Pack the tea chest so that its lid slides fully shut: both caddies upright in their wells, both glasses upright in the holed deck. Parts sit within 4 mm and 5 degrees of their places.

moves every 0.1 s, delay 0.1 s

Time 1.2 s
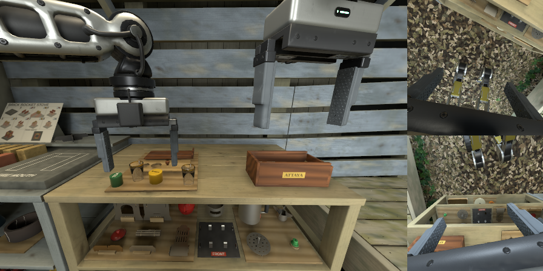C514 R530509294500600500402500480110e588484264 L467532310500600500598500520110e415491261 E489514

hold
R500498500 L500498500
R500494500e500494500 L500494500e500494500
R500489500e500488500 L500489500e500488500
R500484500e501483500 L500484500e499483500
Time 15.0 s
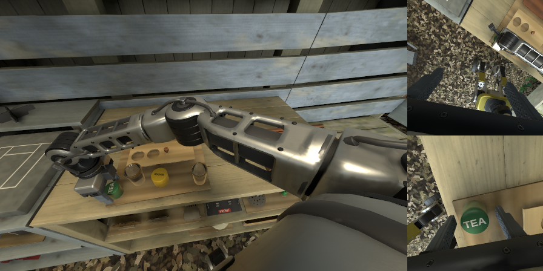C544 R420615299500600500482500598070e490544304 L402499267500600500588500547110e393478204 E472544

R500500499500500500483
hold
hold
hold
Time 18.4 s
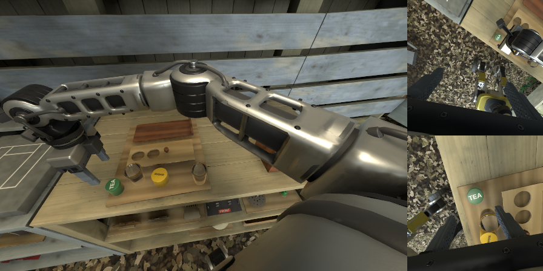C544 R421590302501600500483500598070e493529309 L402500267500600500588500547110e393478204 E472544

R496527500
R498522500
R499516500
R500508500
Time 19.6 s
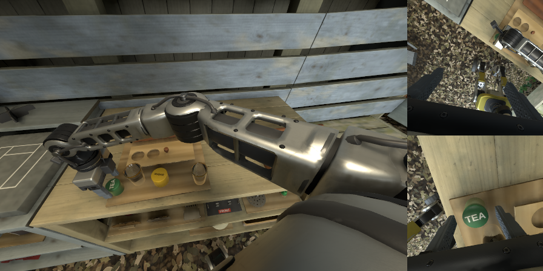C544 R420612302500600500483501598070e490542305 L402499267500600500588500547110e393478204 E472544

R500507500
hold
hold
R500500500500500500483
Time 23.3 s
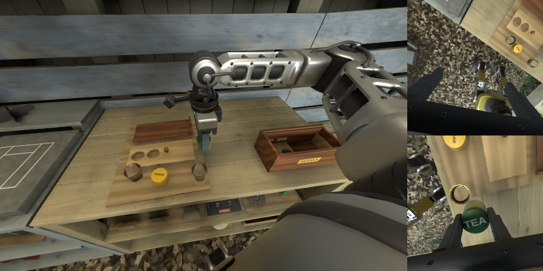C544 R500579322499600500484500599043e569526326 L402500267500600500588500547110e393478204 E472544

R551500512e546501474
R552500512e545502470
R551500513e540502468
R551500513499501499500
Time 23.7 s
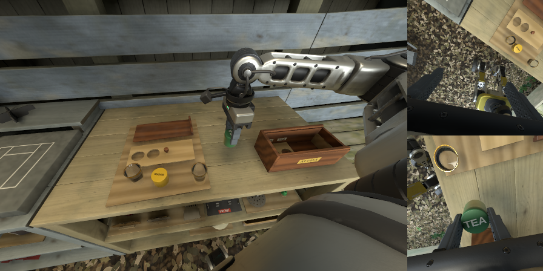C544 R522579328499600500483500599043e590527314 L402500267500600500588500547110e393478204 E472544

R551500513
R551500513
R551500512
R551500513
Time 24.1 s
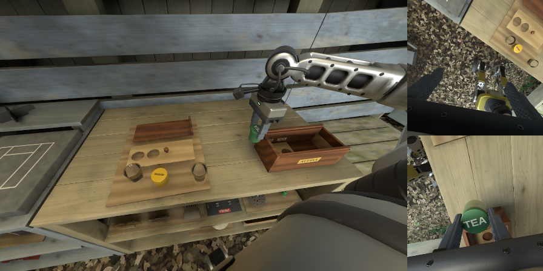C544 R544579333500600499484501599043e605529299 L402500267500600500588500547110e393478204 E472544

R551500513
R551500513
R551501513
R550503512e507504480
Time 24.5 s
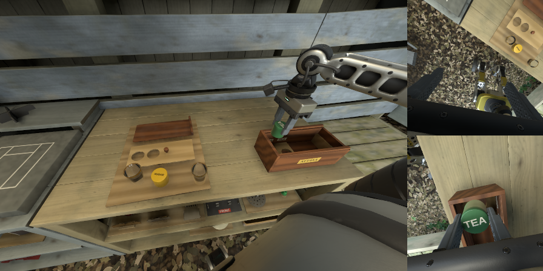C544 R566580339500600499484501599043e613530286 L402500267500600500588500547110e393478204 E472544

R546513511501501500500e505505483
R541524511
R528536508
R515545503
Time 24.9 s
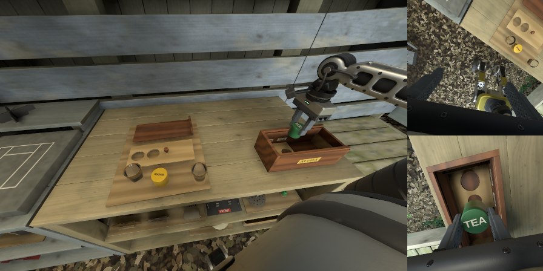C544 R585587344499600500485500599043e615532279 L402499267500600500588500547110e393478204 E472544

R505544501
R500538501
R499529500500500500500
R499520500
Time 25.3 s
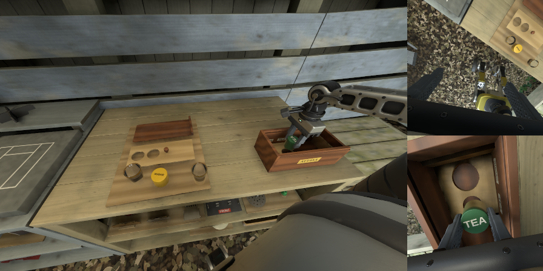C544 R588605344500600500485500599043e615531280 L402499267500600500588500547110e393478204 E472544

R500510500
hold
hold
hold
R500500499
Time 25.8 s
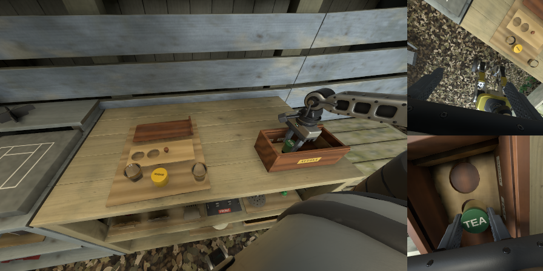C544 R588609344500600500485500599043e614531281 L402500267500600500588500547110e393478204 E472544

R501502498
R502504496
R502504496500500499500
R501504498
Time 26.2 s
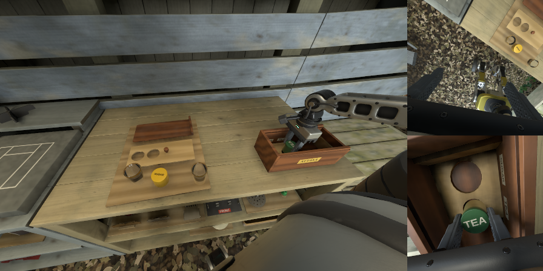C544 R588610343500600500485500599043e615531281 L402500267500600500588500547110e393478204 E472544

R500505499
R500506500
R500506500
R500505500
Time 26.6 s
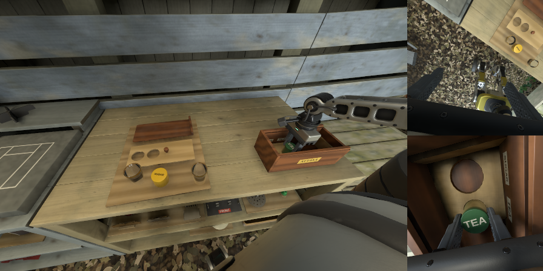C544 R588612343501600500485501599043e614531281 L402500267500600500588500547110e393478204 E472544

R500505500
R500505500
hold
hold
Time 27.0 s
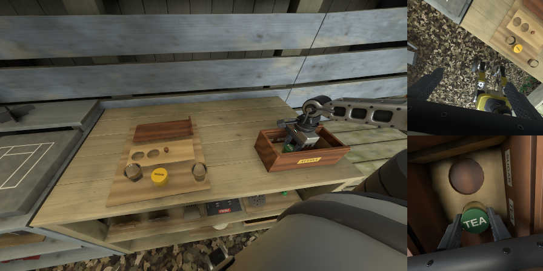C544 R588615343501600500485501599043e614531282 L402500267500600500588500547110e393478204 E472544

R500500500500500500517
hold
hold
hold
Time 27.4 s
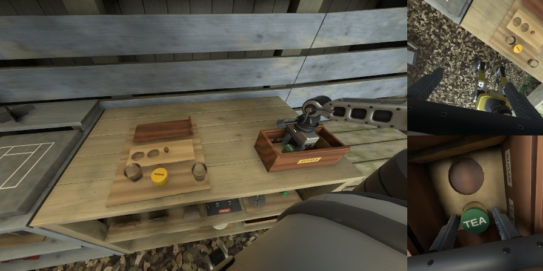C544 R588615343501600500485501599060e614531282 L402500267500600500588500547110e393478204 E472544

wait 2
R500483500e502502492
R499465500e505503486
R498453499
R495451498
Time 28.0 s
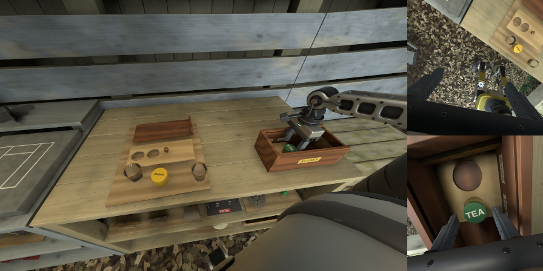C544 R588605343500600500485500599060e615531279 L402499267500600500588500547110e393478204 E472544

R483455496
R471461494500500500522
R460472491
R453483489
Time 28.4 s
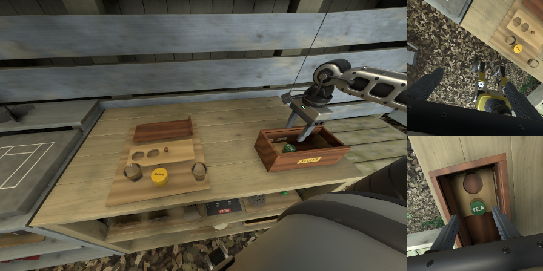C544 R579586341500600500485500599074e616531278 L402499267500600500588500547110e393478204 E472544

R450493489
R449498489
R448500488
R448500488500499501500
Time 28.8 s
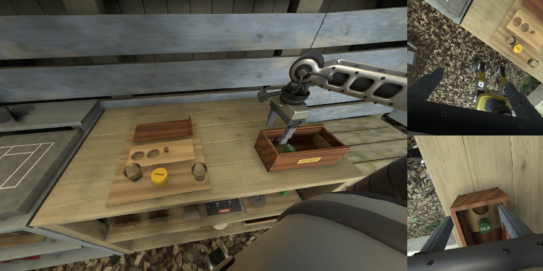C544 R557583336501600500485500599082e612530287 L402499267500600500588500547110e393478204 E472544

R448500488
R449500489e475496536 Le500500499
R449500489
R449499489
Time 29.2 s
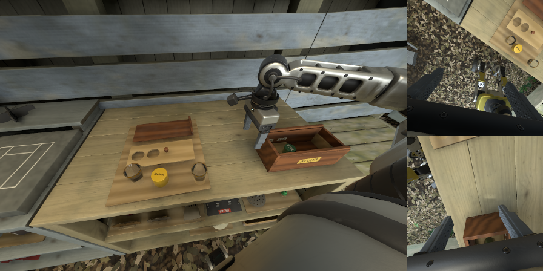C544 R535583331500600500484500599082e603529301 L402499267500600500588500547110e393478204 E472544

R448500488
R448500488
R449500488
R449500488500499501500e451496526
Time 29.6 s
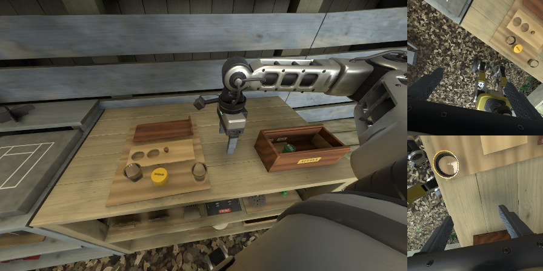C544 R513583325501600500484500599082e587528317 L402499267500600500588500547110e393478204 E472544

R449500489e450494522
R449500489
R449500488
R448500488
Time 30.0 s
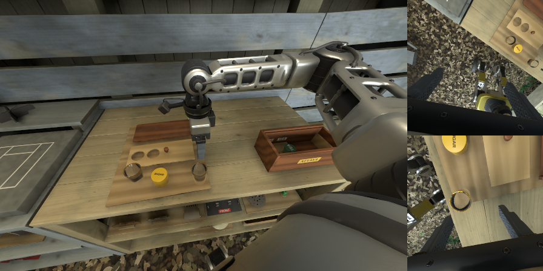C544 R490583320500600500484500599082e565526327 L402499267500600500588500547110e393478204 E472544

R449502489
R450506489
R452515489
R457523490500499500500
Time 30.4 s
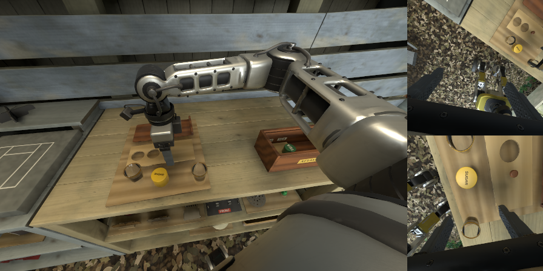C544 R468585315500600500484500599082e542527330 L402499267500600500588500547110e393478204 E472544

R469530493
R481533497
R492529499
R498522500
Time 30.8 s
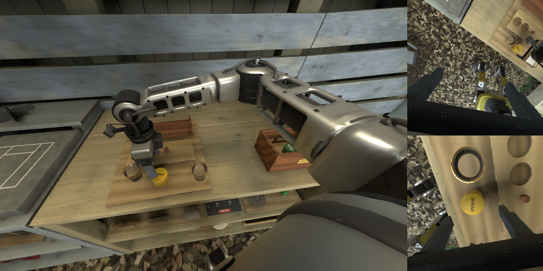C544 R456598313501600499483501599082e527533328 L402499267500600500588500547110e393478204 E472544

R500512500501500501500
R500504500
hold
hold
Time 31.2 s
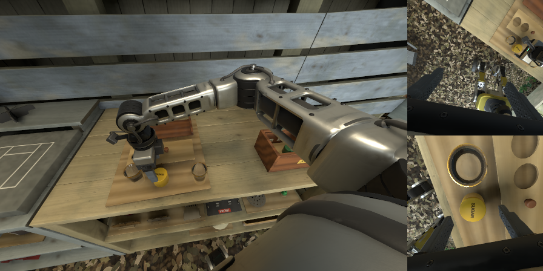C544 R456602313500600500483500598082e526536327 L402499267500600500588500547110e393478204 E472544

R502509498
R504519497499500500500e502505500
R503524497e500509499
R501523499
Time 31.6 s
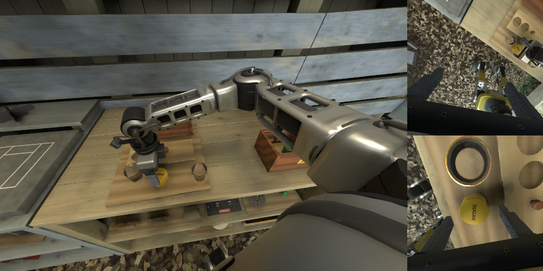C544 R457607312500600500483500599082e526538327 L402499267500600500588500547110e393478204 E472544

R501519499
R501514499
R500508500
hold
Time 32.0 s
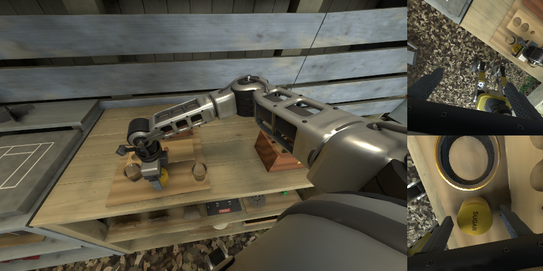C544 R457615311500600499483501598082e526542326 L402499267500600500588500547110e393478204 E472544

hold
R500500500500500500483
hold
hold
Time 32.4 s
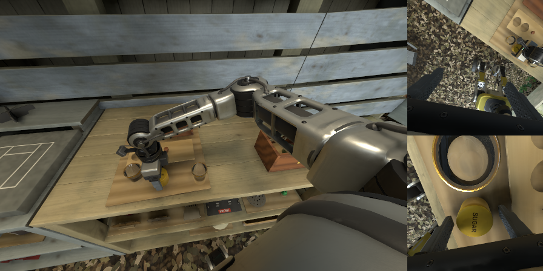C544 R457615312500600500483500599066e525542326 L402499267500600500588500547110e393478204 E472544

hold
R500499500500500500482
hold
R500500500
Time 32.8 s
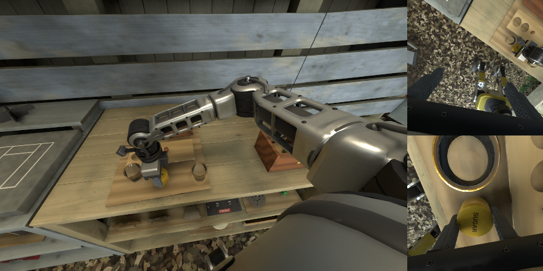C544 R457615312500600500483500599055e525542326 L402499267500600500588500547110e393478204 E472544

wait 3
R500485500
R500469500
R500456500
R501450500
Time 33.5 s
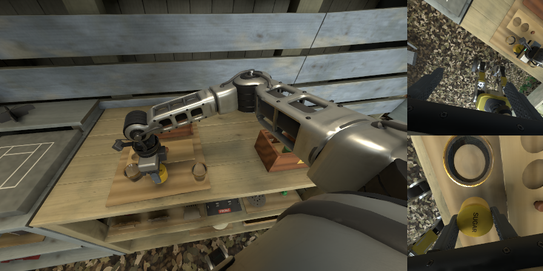C544 R457606311500600500483500598055e526539327 L402499267500600500588500547110e393478204 E472544

R507448501
R515452503
R529462507
R541474511
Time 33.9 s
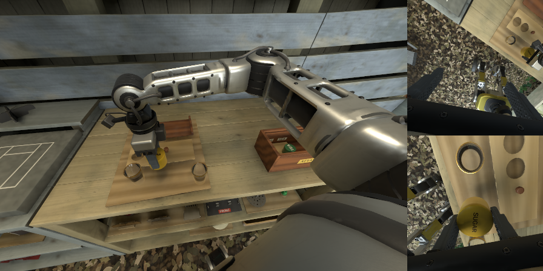C544 R462585313500600500483500598055e531528329 L402499267500600500588500547110e393478204 E472544

R549486513
R551494513
R552498513e554497494
R552500513
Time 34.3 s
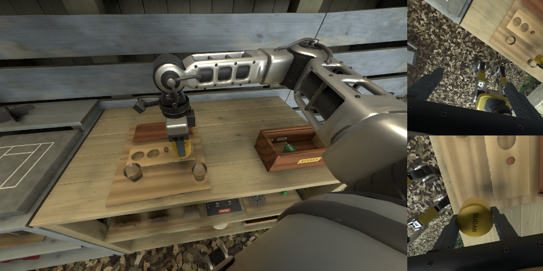C544 R483579318500600500483500598055e551525329 L402499267500600500588500547110e393478204 E472544

R552500513500501499500
R552500513
R552500513
R552500513
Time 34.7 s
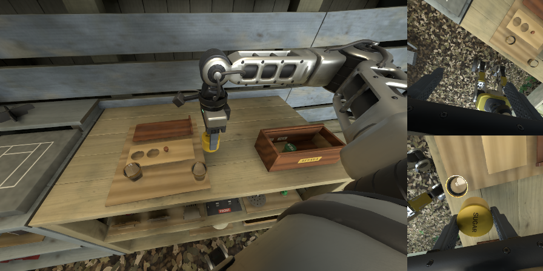C544 R505579323500600500484500599055e575525323 L402498267500600500588500547110e393478204 E472544

R552500513e546503470
R552500513e542501467
R551500513500501500500
R551501513
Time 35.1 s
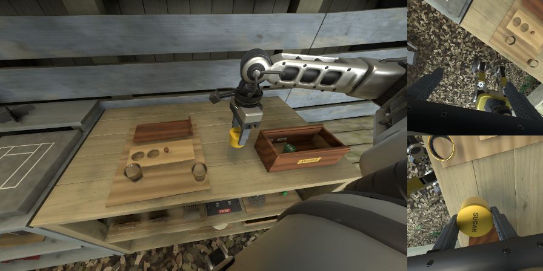C544 R528580329500600500484500599055e595528310 L402500267500600500588500547110e393478204 E472544

R552500513
R552500513
R552500513
R551503513
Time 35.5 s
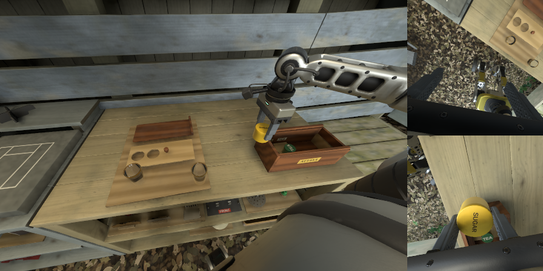C544 R550580335499600500484500599055e608530295 L402500267500600500588500547110e393478204 E472544

R548512512500501499500
R542523511
R529536507
R516545504e500502496
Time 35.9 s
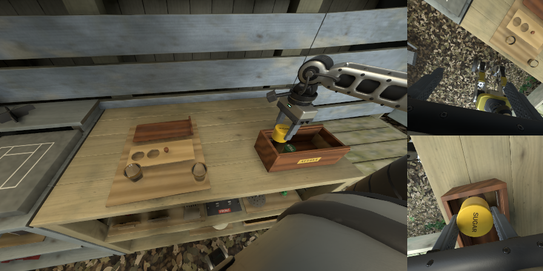C544 R570587340500600500485500599055e614530284 L402499267500600500588500547110e393478204 E472544

R506544502e499502503
R501538501e497502506
R499529500
R500521500
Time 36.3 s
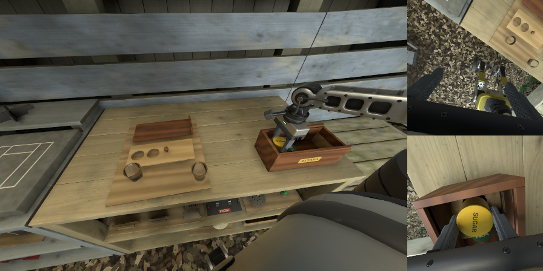C544 R573605340500600500485500599055e613530284 L402499267500600500588500547110e393478204 E472544

R499510500
hold
hold
hold
R500501500
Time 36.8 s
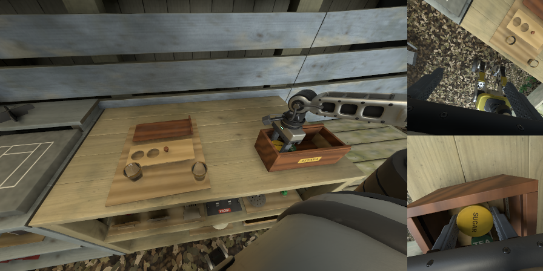C544 R572609340500600500485500599055e613530285 L402499267500600500588500547110e393478204 E472544

R501503499
R501505499
R500506500
R500506500
